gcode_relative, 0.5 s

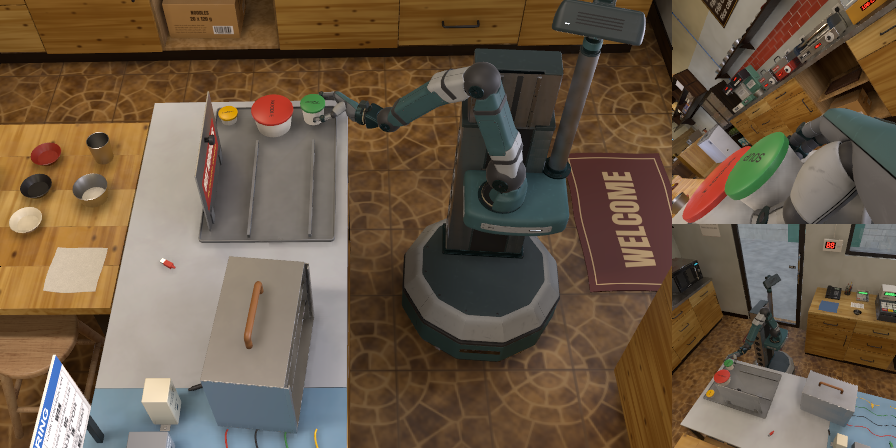R -108 -579 58, 30 -94 -16, -95 -30 -1, 60, tips 14 8 124, 21 83 125, 4 83 125. Base. Camera 1593 -301 1775, -59 -8 -80, -9 100 -3

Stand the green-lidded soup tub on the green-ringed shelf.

G91 G1 X60.0 Y30.4 Z45.6 A0.1 B-0.1 C4.8 S44.7
M100 (thumb) 1.8 -0.1 0.5
